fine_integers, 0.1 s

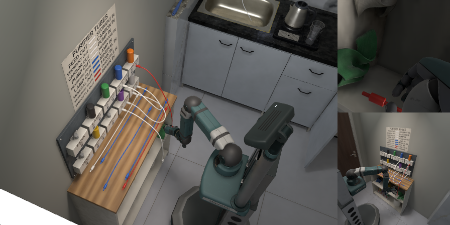R 481 -343 637, 17 -84 -52, 96 25 -10, 5, tips 18 33 106, 18 61 107, 6 43 74. Base. Camera 115 889 2517, 18 -57 -80, -92 -38 6
48147,-34325,63696,13237,18098,-8578,454,1751,3281,10595,1798,6143,10726,644,4328,7392,0,0,0

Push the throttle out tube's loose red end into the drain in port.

48512,-35575,63581,13380,18064,-8616,243,1851,3481,10495,1898,5743,10626,644,4328,7292,2,0,0
